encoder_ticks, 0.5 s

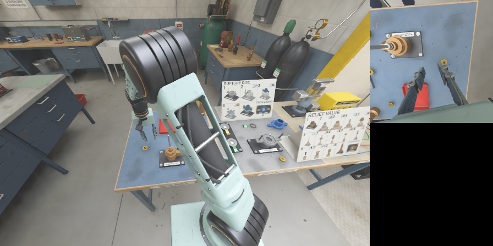R joints -41 33 -11 99 8 50 15, 455 273 1014, -1 -1 -100, -20 98 0, 42. Torso joints 438. Base. Camera 0 125 1576, 69 -8 -72, -11 -99 0
1581,2421,1925,3172,2134,2612,2223,42,438,0,0,2048

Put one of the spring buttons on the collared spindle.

1572,2558,1962,3070,2133,2571,2198,42,438,0,0,2048
